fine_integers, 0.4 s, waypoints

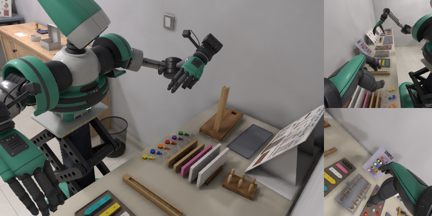R 415 -435 316, 0 0 -100, 100 0 0, 96, tips 15 -12 123, 21 106 124, 4 106 125, -13 107 122, -28 104 102. L 417 127 332, -41 -30 -86, -28 94 -19, 37, tips 14 -21 124, 24 -72 126, 6 -73 126, -10 -40 66, -21 -39 60. Base. Camera 793 -609 738, -42 74 -52, 85 53 6
41504,-43491,31623,-22207,-22215,26,9600,1495,-1204,12306,2111,10565,12424,395,10633,12532,-1254,10668,12163,-2814,10436,10223,41720,12737,33215,3132,-26326,3551,3655,1441,-2123,12437,2369,-7234,12595,624,-7321,12569,-1015,-4011,6603,-2148,-3912,6016,0,0,0

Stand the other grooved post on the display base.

41489,-43528,31615,-22204,-22213,0,9600,1492,-1200,12307,2113,10562,12425,393,10631,12533,-1256,10666,12164,-2815,10434,10224,40434,1848,30899,-284,-28467,1129,3680,1450,-2102,12439,2367,-7240,12593,621,-7326,12565,-1021,-4015,6603,-2118,-3923,6011,4,-11,3
